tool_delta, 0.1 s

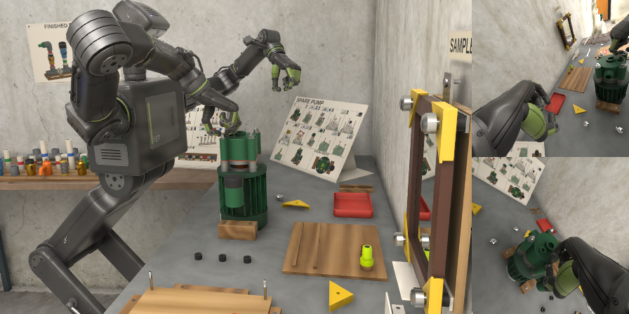R -43 227 1081, 0 100 1, 96 0 27, 2, tips 18 35 106, 19 58 108, 6 45 63, -10 43 56, -21 42 51. L 144 149 1369, -9 97 -24, -57 15 81, 8, tips 18 -30 106, 18 -64 108, 6 -44 74, -10 -40 66, -22 -39 60. Base. Camera 487, -1 25 97, 100 5 0

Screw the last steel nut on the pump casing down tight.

R499498502500500550498t501507497i501491495m500500500r500500500l500499500 L500500500500500500501t500500500i500500500m500500500r500500500l500500500
